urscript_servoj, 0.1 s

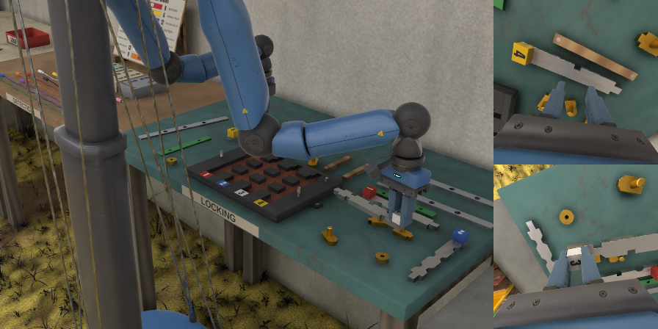R joints 58 8 100 -1 -108 -51, 294 -562 89, 0 -2 -100, 12 99 -2, 22. L joints -11 19 80 0 -99 -65, 541 124 57, -1 0 -100, 97 25 0, 37. Torso joints 787. Base. Camera -714 -1145 769, 61 65 -44, 73 -69 0
servoj([1.0121, 0.1472, 1.7466, -0.0099, -1.8785, -0.8978]) # right
rq_move(196) # right
servoj([-0.1947, 0.3262, 1.3956, -0.0001, -1.7268, -1.1283]) # left
rq_move(155) # left
set_torso([0.787])
set_base([0.000, 0.000, 0.0000])

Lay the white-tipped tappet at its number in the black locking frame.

servoj([0.9629, 0.0314, 1.9094, -0.0005, -1.9404, -0.6538]) # right
rq_move(255) # right
servoj([-0.1928, 0.3241, 1.3983, 0.0010, -1.7265, -1.1300]) # left
set_base([0.000, 0.000, -0.0001])
